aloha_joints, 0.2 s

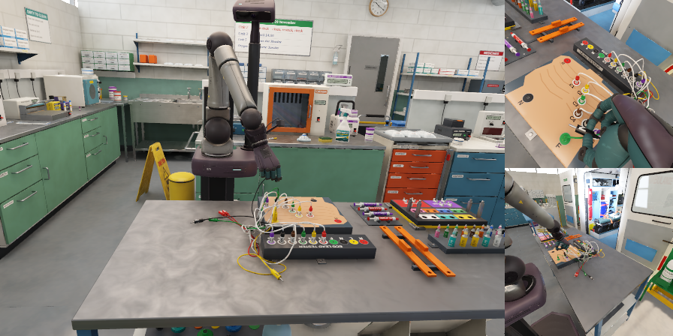R joints -8 5 21 132 26 20 -7, 333 219 132, -33 20 -92, 91 33 -25, 0, tips 18 35 106, 19 55 108, 6 45 62, -10 43 56, -22 42 50. Torso joints 699. Base. Camera 1384 43 506, -95 9 -30, 7 100 5
[-0.134, 0.093, 0.364, 2.302, 0.456, 0.343, -0.126, 0.00, 0.018, 0.035, 0.106, 0.019, 0.055, 0.108, 0.006, 0.045, 0.062, -0.010, 0.043, 0.056, -0.022, 0.042, 0.050, 0.699, 0.000, 0.000, 0.000]

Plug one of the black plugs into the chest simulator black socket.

[-0.156, 0.135, 0.508, 2.329, 0.657, 0.148, -0.132, 0.00, 0.019, 0.042, 0.102, 0.020, 0.048, 0.104, 0.006, 0.044, 0.063, -0.010, 0.043, 0.056, -0.022, 0.042, 0.051, 0.699, 0.000, 0.000, 0.000]
